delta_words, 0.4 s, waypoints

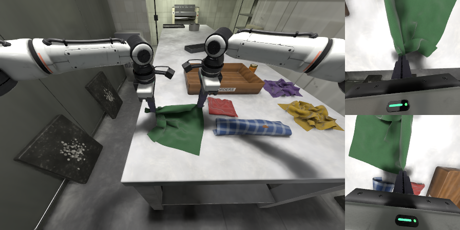R 128 338 412, 0 99 17, -1 -17 99, 2. L -90 353 395, 0 98 18, 1 18 -98, 2. Base. Head 0 45. Camera 429, 0 71 71, 100 0 0

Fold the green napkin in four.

R left 5 down 21 away 16 cw 1 close 2 L left 5 down 21 away 19 tipleft 1 close 2 B500500500 E499500
